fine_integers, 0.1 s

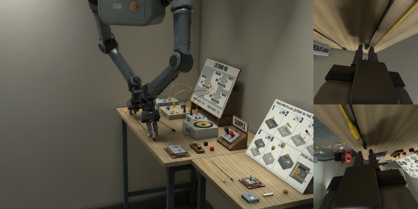R -58 -146 860, -47 -46 -75, 69 -72 0, 21. L 282 178 843, 51 50 -70, -70 72 0, 20. Base. Camera -1812 -1038 1580, 86 43 -27, 45 -89 0
-5848,-14557,86007,25219,10121,-9412,2050,28152,17820,84317,-8939,22078,3782,2049,0,0,0

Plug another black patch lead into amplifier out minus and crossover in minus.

-5762,-14609,85355,24758,9946,-10155,2050,28153,17822,83819,-8956,22097,3757,2050,-18,9,-1
